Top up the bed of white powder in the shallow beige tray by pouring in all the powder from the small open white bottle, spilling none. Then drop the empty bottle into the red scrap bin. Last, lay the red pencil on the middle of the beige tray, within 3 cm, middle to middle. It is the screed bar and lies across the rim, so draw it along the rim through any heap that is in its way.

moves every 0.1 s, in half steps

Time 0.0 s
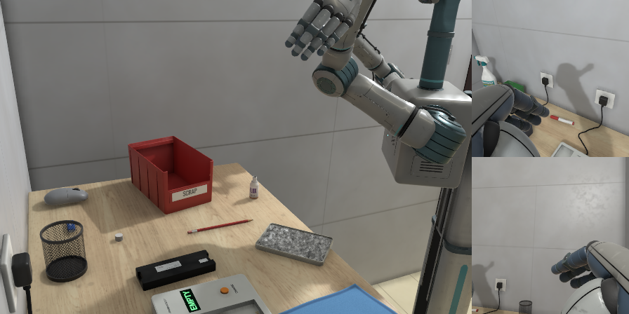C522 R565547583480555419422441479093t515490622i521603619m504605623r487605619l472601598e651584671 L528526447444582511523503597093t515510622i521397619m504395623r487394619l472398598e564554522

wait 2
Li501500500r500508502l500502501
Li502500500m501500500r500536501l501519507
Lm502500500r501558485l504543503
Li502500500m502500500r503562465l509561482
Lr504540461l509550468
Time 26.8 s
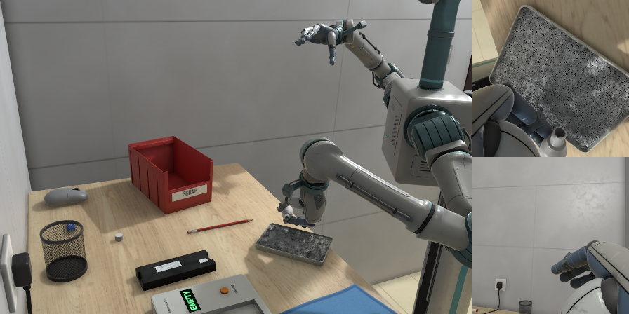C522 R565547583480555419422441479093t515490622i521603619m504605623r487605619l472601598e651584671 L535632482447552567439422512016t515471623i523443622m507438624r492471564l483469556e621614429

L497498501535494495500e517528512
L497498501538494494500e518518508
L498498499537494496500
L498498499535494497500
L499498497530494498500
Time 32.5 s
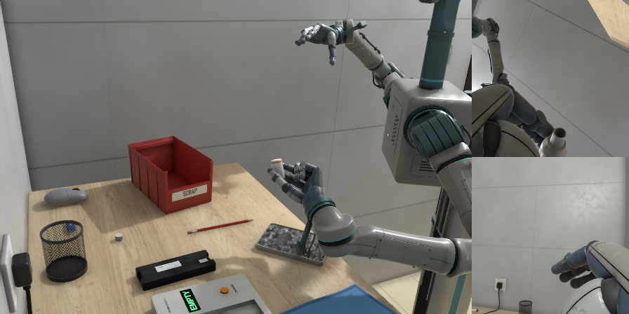C522 R565547583480555419422441479093t515490622i521603619m504605623r487605619l472601598e651584671 L527602482419465547450497413015t515472623i524443622m506439624r492471564l483469556e637627438

L462468529501488466500t501482494i499507498m499509496
L459468534501488466500
L456472536502488465500i499506498
L453474537502488465500
L450476540502488465500
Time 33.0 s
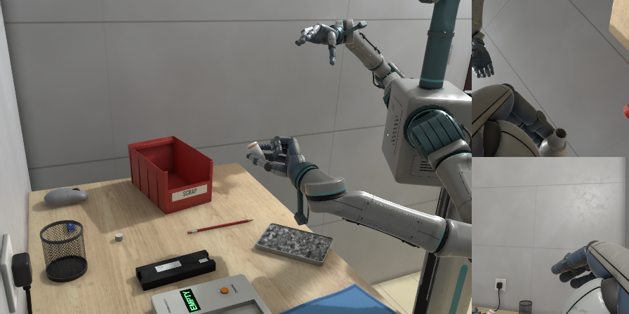C522 R565547583480555419422441479093t515490622i521603619m504605623r487605619l472601598e651584671 L514595490408493538462513409015t515471623i523444621m506439623r492471564l483469556e630617431

L448478541501488466500e446442473
L445480542501488466500e436430476
L443482544502488465500
L442486546502488465500
L442490546501488466500
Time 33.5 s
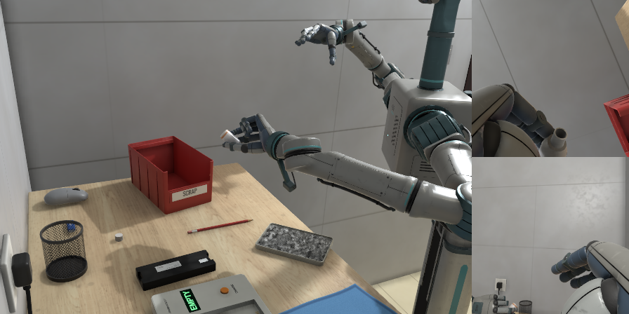C522 R565547583480555419422441479093t515490622i521603619m504605623r487605619l472601598e651584671 L499591501407522528477524406015t515471623i523444621m506439623r492471564l483469556e613596425

L441494543499488466500
L438496544500488464500
L438498544502488465500
L441504543501488466500e428422543
L441508541501488466500e430436550
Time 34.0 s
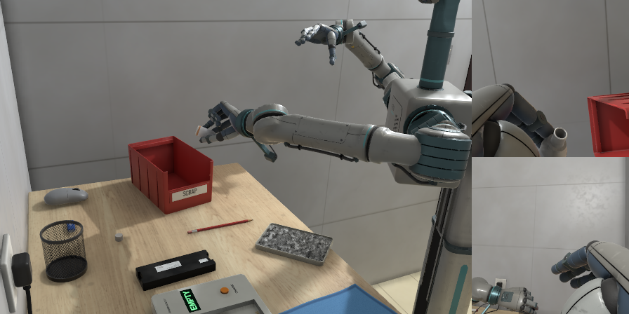C522 R565547583480555419422441479093t515490622i521603619m504605623r487605619l472601598e651584671 L483592513416551519496530405015t515471623i523444621m506439623r492471564l483469556e594571432

L441512541502488465500e432442557
L443514542500488464500e434452562
L446518541499488466500e435468565
L447524537501488466500e442476565
L450528534501488466500
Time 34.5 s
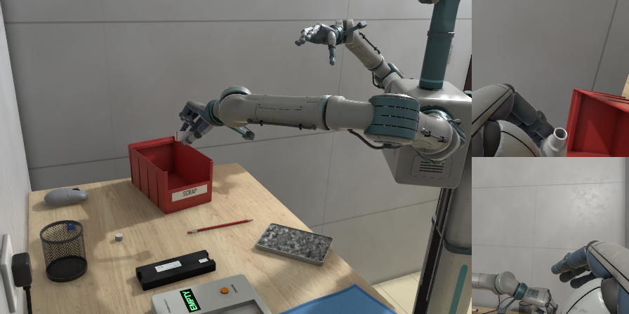C522 R565547583480555419422441479093t515490622i521603619m504605623r487605619l472601598e651584671 L469598523436576513516529406015t515471623i523444621m506439623r492471564l483469556e576560448

L454532531501490466500m500507497
L456540529501490466500e447508568
L459550528500488468500e449520567
L464568526500492477500
L471578522500496487500
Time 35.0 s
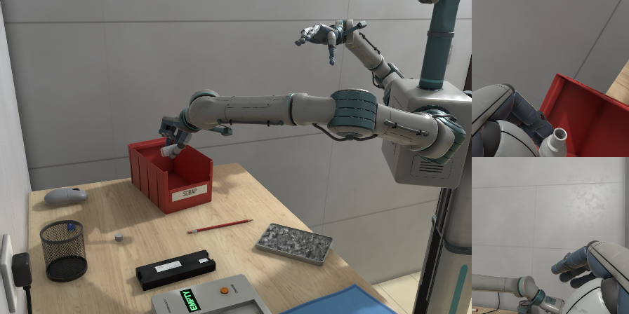C522 R565547583480555419422441479093t515490622i521603619m504605623r487605619l472601598e651584671 L459613530458590509531523408015t515471623i523444621m506439623r492471564l483469556e562563466

L481576512e476548519
L490558505
L498534499t501483495i499504499m500506498
Lt500485495i499503499m500505498
L502500501
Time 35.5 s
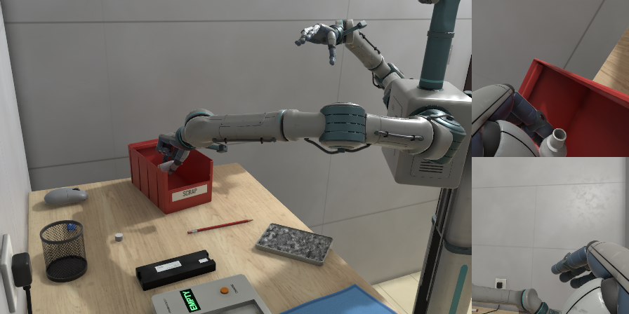C522 R565547583480555419422441479093t515490622i521603619m504605623r487605619l472601598e651584671 L457624531459591509531523408015t515471623i523444622m507439623r492471564l483469556e558570468

hold
Lt501489497i500503499m499505499
Lt501496499i500501499m500502499r500500499
Lt500501500i500499500m500499500r500500499l500500499
Lt500503500i500497501m500497500r499500500l499500500
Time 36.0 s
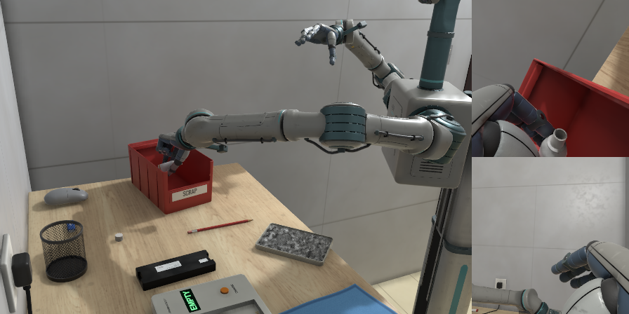C522 R565547583480555419422441479093t515490622i521603619m504605623r487605619l472601598e651584671 L457624531458591509531523408018t514473623i523443622m507437624r492471564l483469556e558570468

L500500500t500505500i500495501m500495500r499500500l500500501
Lt501512499i500483501m500487499r500500505l500500502
Lt501509499i500485501m500489499r500499509l500500506
Lt500504499l500499510
Lt500499500i500496499r499498508l500500510
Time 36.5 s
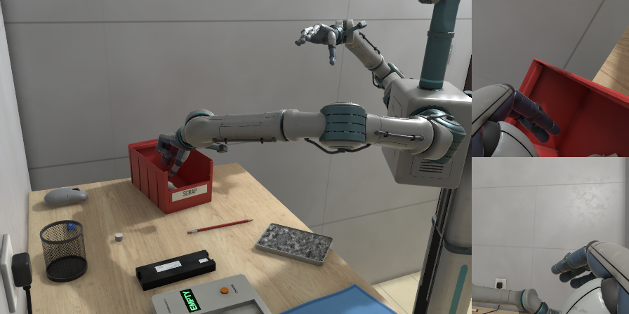C522 R565547583480555419422441479093t515490622i521603619m504605623r487605619l472601598e651584671 L457624531458591509531523408042t515483622i524426623m507425623r492470572l482469564e558570468

Lt500497500r499498506l500499509
Lr500499503l500500504
Lr500499502l500499502
Ll500499502
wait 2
Lt500501500i500498500m500501500
Lt500507501i499491500m499509497
Lt500518502i496481499m498525487
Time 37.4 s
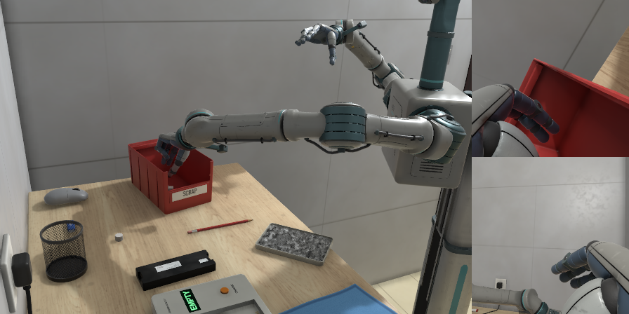C522 R565547583480555419422441479093t515490622i521603619m504605623r487605619l472601598e651584671 L457624531458591509531523408042t515481622i523423623m507426622r491468578l482468570e558570468

Lt500525501i494476497m499531478
Lt500521499i494480496m501529470
Lt500515498i495489497m501516480
hold
Lm500502494
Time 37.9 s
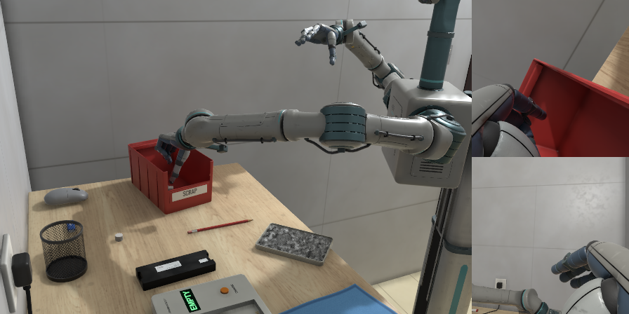C522 R565547583480555419422441479093t515490622i521603619m504605623r487605619l472601598e651584671 L457624531458591509531523408064t515509622i516397619m506462592r491468578l482468570e558570468

Li500499500m500501495
L501484498t500488500i500511503
L501456498
L504430493t500489500i500511503
L510414484t500493498i499508497
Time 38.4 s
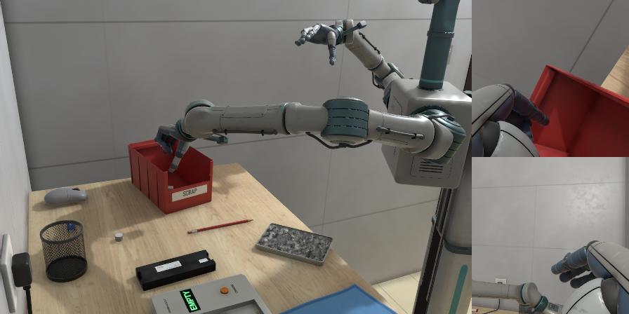C522 R565547583480555419422441479093t515490622i521603619m504605623r487605619l472601598e651584671 L457616531458591509531523408048t515499622i516408622m506463587r491468578l482468570e560567468

L519410469499498496500t500490490i500513485
L528418450497498490500t500490487i501512483
L538440433494498485500t501489486i502509486
L544468420493496485500t502489490i502509494
L549498413493496485500t501488494i501510499
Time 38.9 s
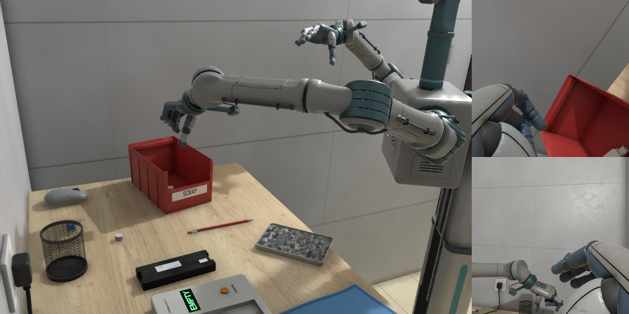C522 R565547583480555419422441479093t515490622i521603619m504605623r487605619l472601598e651585671 L466597516466594505535517408025t516483607i517423605m506463587r491468578l482468570e568557460

L551522412493498485500t501488497i500505500
L548540417493498485500t500496499i500505500
L544554422493498485500t500498499i500504499
L542564428494498485500
L537570435494498485500t500498500i500502500
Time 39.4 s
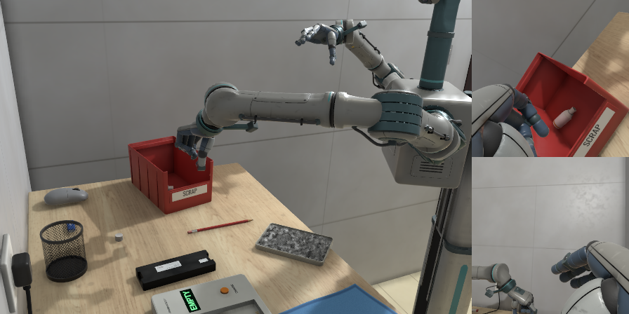C522 R565547583480555419422441479093t515490622i521603619m504605623r487605619l472601598e651585671 L479608495478597499539508408011t517474604i518432605m506463587r491468578l482468570e578559447

L533578440494496487500t500501500i500501500
L528582450495498490500t501498499i501504499m500501498r500501498l501500499
L522578461495498490500t500500499i500501500m501500500r500500499l500500501
L515568474t501496499i501504499m500501498r500501497l501500499
L509548486t500499501i499498501m500500501r499500500l500500501
